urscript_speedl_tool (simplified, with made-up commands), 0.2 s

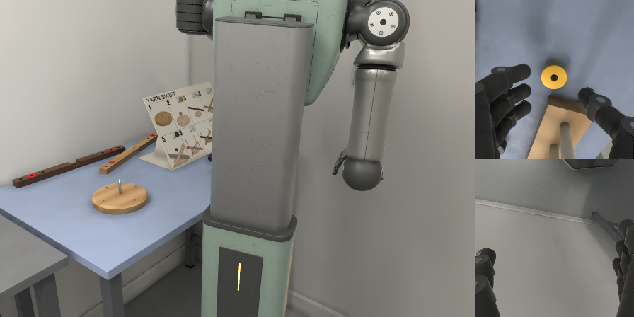R 440 573 1276, 0 100 1, -94 0 33, 126, tips 0 -75 145, 23 74 147, 0 74 147, -23 74 147. L 75 586 1589, 0 100 0, 94 0 -34, 51, tips 0 35 145, 23 -33 147, 0 -33 147, -23 -33 147. Base. Camera 1477, 2 39 92, 100 -5 0

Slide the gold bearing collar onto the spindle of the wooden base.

right: speedl(in_tool([0.000, 0.000, 0.000, 0.00, 0.00, 0.00]), a=5)
right: rq_move(0)
right: set_thumb([0.000, 0.000, 0.000])
right: set_index([0.000, 0.000, 0.000])
right: set_middle([0.000, 0.000, 0.000])
right: set_ring([0.000, 0.000, 0.000])
left: speedl(in_tool([-0.001, 0.001, 0.052, 0.00, 0.00, 0.00]), a=5)
left: rq_move(152)
left: set_thumb([0.000, 0.000, 0.000])
left: set_index([0.000, 0.000, 0.000])
left: set_middle([0.000, 0.000, 0.000])
left: set_ring([0.000, 0.000, 0.000])
set_base([0.000, 0.000, 0.00])
